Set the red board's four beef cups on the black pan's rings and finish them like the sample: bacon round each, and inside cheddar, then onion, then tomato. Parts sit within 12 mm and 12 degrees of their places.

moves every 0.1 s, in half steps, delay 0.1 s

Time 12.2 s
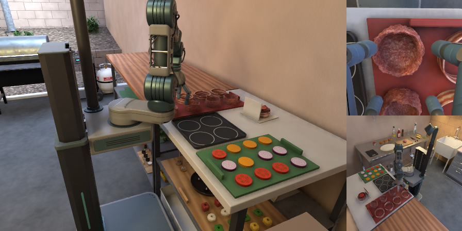C526 R505609527500600500537500593109t500436657i564500657m500564658r436500658e492504468

R488498490500524500500
R481500483500530500500
R478500480500532500500
R481500482500532500500
R484500486500530500500
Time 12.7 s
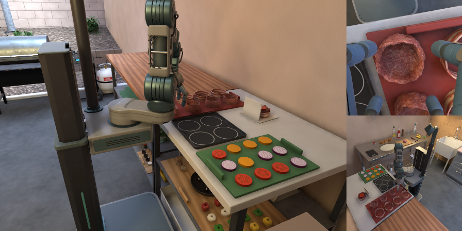C526 R501609523500600500558500582109t500436657i564500658m500564658r436500658e491503463

R492500495498518501500
hold
R500500500
hold
R500502500t500505500i495500500m500495500r505500500
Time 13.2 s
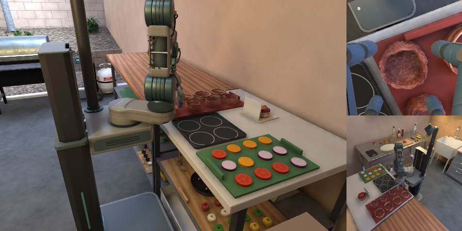C526 R500609521500600499566500575109t500436657i564500658m500564658r436500658e491503462

R500514500
R500528500t500505500i495500500m500495500r505500500
R500536500t500505500i495500500m500495500r505500500e497504522
R500538500t500505500i495500500m500495500r505500500
R499530498t500505500i495500500m500495500r505500500
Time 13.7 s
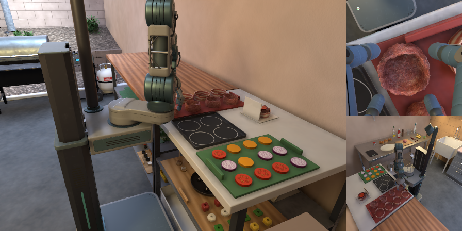C526 R500615521500600499566501575096t500443657i558500658m500558658r442500658e491504468

R501520502503500501500t500505500i495500500m500495500r505500500
R501510502t500505500i495500500m500495500r505500500
R499502498t500505500i495500500m500495500r505500500
Rt500501500i495500500m500499500r505500500
Rt500499500i495500500r500500499
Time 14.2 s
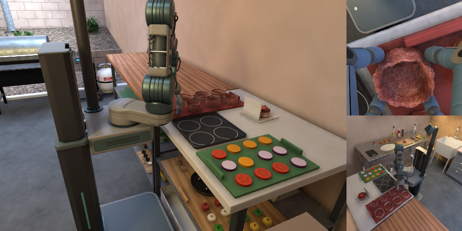C526 R500619521500600500566500575085t500449658i551500658m500553658r448500658e491504469

Rt500502500i498500500m500498500r502500500
Rt500506499i494500499m500492499r507500499
Rr508500499
hold
R500498500
R501484497
R507468489500498500500t500504500
R519458465500494500500
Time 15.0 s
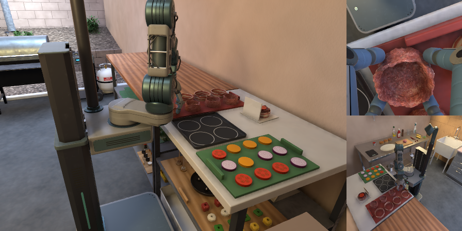C526 R500615521500600500566500575083t500450657i550500658m500552658r449500657e491504466

R534458441500490500500
R545472420500488500500
R550488410499486498500e463500439
R553498406497484499500e460500453
R553498406498484501500e465502462
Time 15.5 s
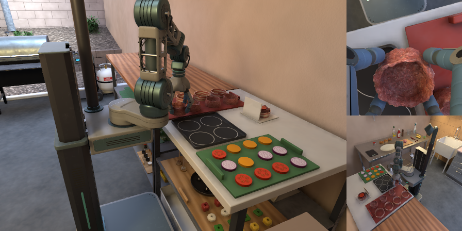C526 R512610500500600500557500582083t500450658i550500658m500552658r449500657e483503448

R554500408500484500500e471500468
R554500408499484498500e478500474
R553498406499484498500
R554500408499484498500
R551506411497486499500
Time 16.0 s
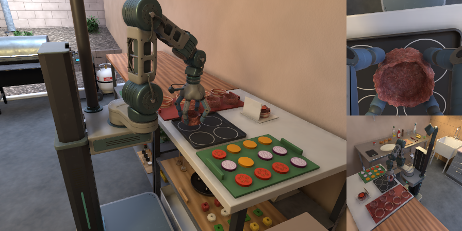C526 R527610476500600501544499590083t500450658i550500658m500552658r449500657e478503442

R545512420497488499500
R533520443500490500500
R520526467499494498500
R508518487
hold
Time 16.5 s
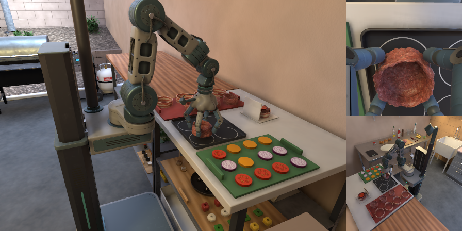C526 R534615462500600500537500593083t500450658i550500658m500552658r449500657e482504442

hold
R501498502
hold
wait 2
R501500502
hold
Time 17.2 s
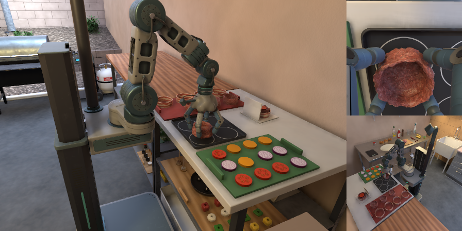C526 R534615463500600500537500593083t500450658i550500658m500552658r449500657e482504442

hold
R500498500
hold
R500506500
R501520497t500504499m499493499
R501526497m499493499
R499520498m499493499
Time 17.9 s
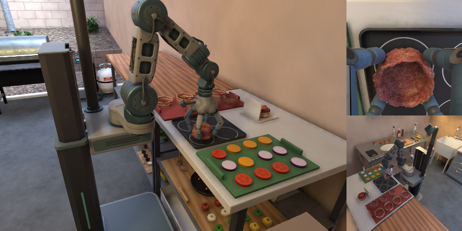C526 R535618462500600500537500593083t500450657i550500658m500552658r449500657e484505443

R500512500m499493499
R500504500m499493499
Rm499493499
Rm499493499
Rm499493499r507500499
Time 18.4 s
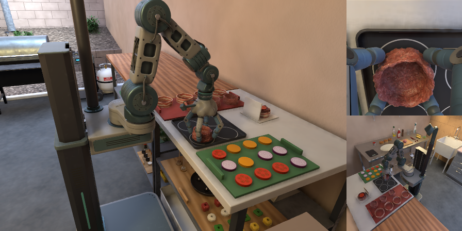C526 R535620462500600500537500593083t500450657i550500658m500552658r449500657e486505443

R500500500t500502500i497500500m499497500r504500500
R500502500t500500501i499500500m500501500r499500500
R500502500t500498500i502500500m500502500r498500500
R500502500t500496500i504500500m500504500r496500500
R500496500t500489500i512500500m500510500r490500500
R500488500t500487500i514500500m500511500r489500500
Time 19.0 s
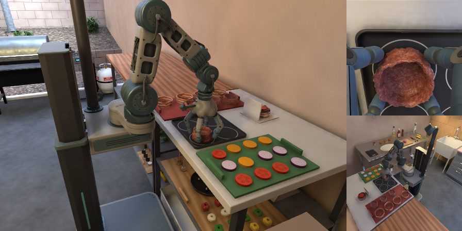C526 R535620462500600500537500593093t500445658i554500658m500557658r444500658e486505443

R501472502t500491500i511500500m500508500
R501454502i505500500
R498448524
R495460563
R496478595
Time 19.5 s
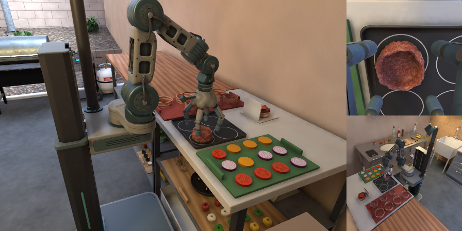C526 R534610468501600500537500593109t500436658i564500658m500564658r436500658e480504442

R496492608
R495500610
R495500610
R493500611
R493500611
